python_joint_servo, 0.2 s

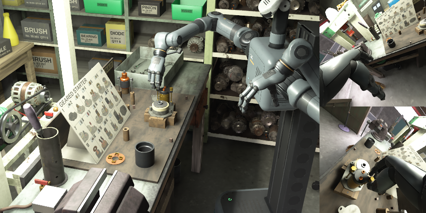R joints 62 84 -56 119 107 -51 -20, 542 -176 964, 2 3 -100, 44 90 4, 19, tips 17 29 123, 25 65 125, 6 65 125, -13 40 66. L joints -40 65 101 139 114 -106 23, 248 422 1176, 0 1 -100, -100 0 0, 96, tips 17 13 122, 29 -106 123, 6 -107 125, -18 -107 121. Torso joints 590. Base. Camera 677 1584 1848, -7 -87 -49, -100 8 -1
right.servo_j([1.080, 1.471, -0.986, 2.071, 1.871, -0.888, -0.340])
right.gripper.move(0.019)
right.move_thumb(0.017, 0.029, 0.123)
right.move_index(0.025, 0.065, 0.125)
right.move_middle(0.006, 0.065, 0.125)
right.move_ring(-0.013, 0.040, 0.066)
left.servo_j([-0.694, 1.140, 1.755, 2.434, 1.984, -1.859, 0.400])
left.gripper.move(0.096)
left.move_thumb(0.017, 0.013, 0.122)
left.move_index(0.029, -0.106, 0.123)
left.move_middle(0.006, -0.107, 0.125)
left.move_ring(-0.018, -0.107, 0.121)
torso.move(0.590)
base.move(0.000, 0.000, 0.000)

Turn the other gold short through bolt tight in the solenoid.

right.servo_j([1.090, 1.317, -0.914, 1.841, 2.112, -1.180, -0.867])
right.gripper.move(0.020)
left.servo_j([-0.694, 1.140, 1.754, 2.433, 1.983, -1.858, 0.400])
